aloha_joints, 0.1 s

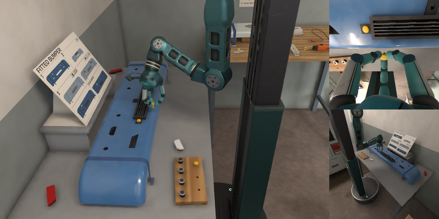R joints 28 -10 125 43 -106 111, 320 -42 179, 1 1 -100, -54 -84 -2, 12, tips 0 -15 152, 12 7 152, -12 7 152. Torso joints 837. Base. Camera 169 988 845, 8 -82 -56, -100 -6 -6
[0.484, -0.178, 2.189, 0.744, -1.843, 1.935, 0.08, 0.000, -0.015, 0.152, 0.012, 0.007, 0.152, -0.012, 0.007, 0.152, 0.837, 0.000, 0.000, 0.000]

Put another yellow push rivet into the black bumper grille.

[0.676, -0.078, 2.104, 0.743, -1.877, 1.914, 0.00, 0.000, -0.003, 0.146, -0.004, -0.002, 0.143, 0.004, -0.003, 0.142, 0.837, 0.000, 0.000, 0.000]
